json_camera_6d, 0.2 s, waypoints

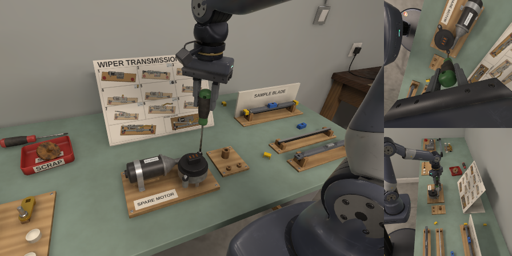R 33 -64 556, -4 82 57, -91 -26 31, 33. Base. Camera 1359, 4 -83 -56
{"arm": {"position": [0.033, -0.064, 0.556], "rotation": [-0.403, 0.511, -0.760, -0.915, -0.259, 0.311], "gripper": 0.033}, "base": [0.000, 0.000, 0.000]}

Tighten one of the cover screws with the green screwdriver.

{"arm": {"position": [0.033, -0.060, 0.558], "rotation": [-0.811, 0.312, -0.495, -0.584, -0.477, 0.657], "gripper": 0.024}, "base": [0.000, 0.000, 0.000]}
